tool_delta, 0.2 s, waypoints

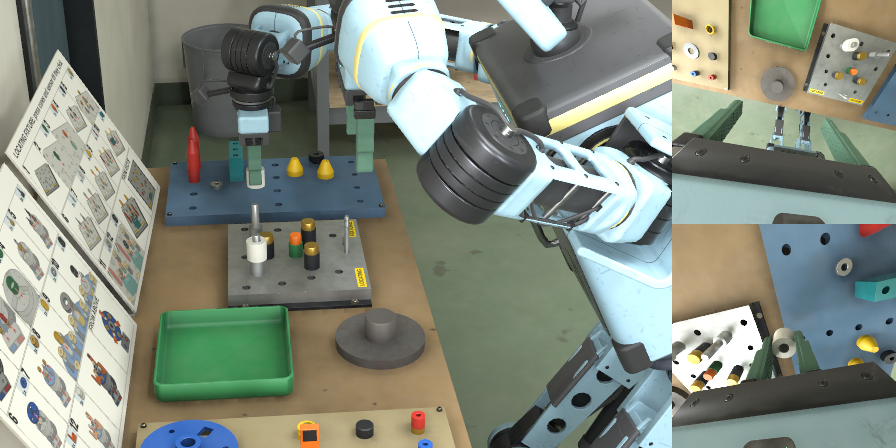R -136 781 1673, 0 100 0, -9 0 100, 29. L 28 574 1320, 0 100 0, -9 0 100, 110. Base. Camera 855, 0 46 89, 100 0 0

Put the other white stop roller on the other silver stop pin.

R503419470500500501471 L500500500 B500499500
